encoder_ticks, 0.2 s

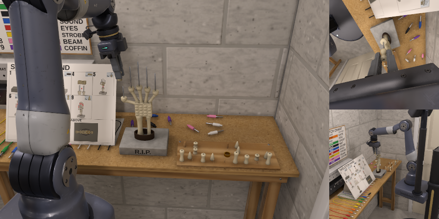R joints -8 21 80 -10 80 -89, 488 24 285, 3 -17 -99, 99 16 0, 14. Torso joints 508. Base. Camera -329 -404 674, 82 28 -50, 31 -95 -1
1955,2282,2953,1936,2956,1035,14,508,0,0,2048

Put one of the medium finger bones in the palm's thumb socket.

1963,2285,2961,1935,2944,1029,0,508,0,0,2048
